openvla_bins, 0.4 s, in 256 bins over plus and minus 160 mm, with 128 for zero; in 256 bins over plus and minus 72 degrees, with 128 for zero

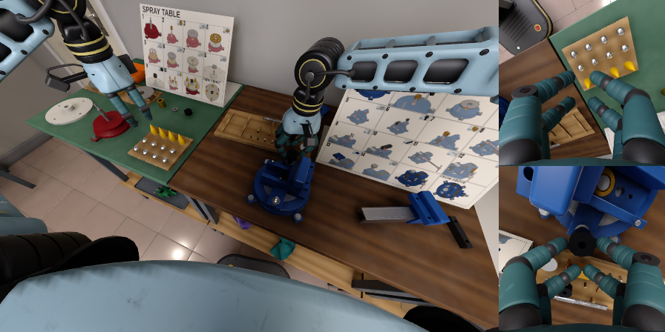R 120 -51 470, 0 55 83, -100 0 -1, 31, tips 18 -24 130, 19 24 131, -19 9 127, -19 -9 127. L -277 -126 413, 0 56 83, -66 -63 42, 16, tips 19 17 131, 19 -16 131, -19 -16 131, -19 16 131. Base. Camera 454, 0 -56 -83

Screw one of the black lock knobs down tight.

118 135 124 128 80 56 67 128 129 128 128 127 128 128 138 131 128 118 131 128 128 128 128 128 128 37 128 128 128 128 128 128 128 128 128 128 128 128 128 128 128
